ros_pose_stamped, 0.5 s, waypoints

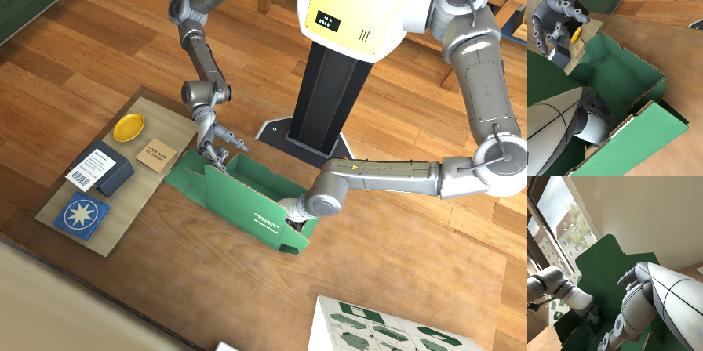R 523 -108 153, 11 94 -33, 97 -2 26, 73, tips 9 -10 133, 16 112 134, 7 47 80, -11 43 71. L 597 102 50, 25 28 -93, 5 95 30, 0, tips 19 -44 122, 19 -58 123, 7 -48 68, -11 -47 60. Base. Camera 952 109 989, -45 -14 -88, -44 89 9
right_pose: {position: {x: 0.5235, y: -0.1085, z: 0.1527}, orientation: {x: -0.527, y: -0.621, z: -0.482, w: 0.323}}
right_gripper: {position: 0.0728}
right_thumb: {thumb_x: 0.0088, thumb_y: -0.0098, thumb_z: 0.1327}
right_index: {index_x: 0.0160, index_y: 0.1118, index_z: 0.1340}
right_middle: {middle_x: 0.0071, middle_y: 0.0466, middle_z: 0.0798}
right_ring: {ring_x: -0.0108, ring_y: 0.0435, ring_z: 0.0712}
left_pose: {position: {x: 0.5967, y: 0.1024, z: 0.0500}, orientation: {x: 0.045, y: 0.981, z: 0.146, w: 0.120}}
left_gripper: {position: 0.0000}
left_thumb: {thumb_x: 0.0186, thumb_y: -0.0437, thumb_z: 0.1218}
left_index: {index_x: 0.0194, index_y: -0.0585, index_z: 0.1228}
left_middle: {middle_x: 0.0070, middle_y: -0.0482, middle_z: 0.0678}
left_ring: {ring_x: -0.0107, ring_y: -0.0469, ring_z: 0.0601}
base: {forward: 0.0000, left: 0.0000, turn_left: 0.000}

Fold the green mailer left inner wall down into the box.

right_pose: {position: {x: 0.5233, y: -0.1087, z: 0.1524}, orientation: {x: -0.534, y: -0.604, z: -0.492, w: 0.331}}
right_gripper: {position: 0.0733}
right_thumb: {thumb_x: 0.0089, thumb_y: -0.0099, thumb_z: 0.1334}
right_index: {index_x: 0.0160, index_y: 0.1121, index_z: 0.1339}
right_middle: {middle_x: 0.0071, middle_y: 0.0466, middle_z: 0.0799}
right_ring: {ring_x: -0.0108, ring_y: 0.0430, ring_z: 0.0718}
left_pose: {position: {x: 0.5966, y: 0.1040, z: 0.0453}, orientation: {x: 0.046, y: 0.980, z: 0.153, w: 0.115}}
left_gripper: {position: 0.0002}
left_thumb: {thumb_x: 0.0217, thumb_y: -0.0720, thumb_z: 0.1062}
left_index: {index_x: 0.0254, index_y: -0.0325, index_z: 0.1048}
left_middle: {middle_x: 0.0070, middle_y: -0.0483, middle_z: 0.0678}
left_ring: {ring_x: -0.0107, ring_y: -0.0470, ring_z: 0.0602}
base: {forward: -0.0001, left: 0.0001, turn_left: 0.000}
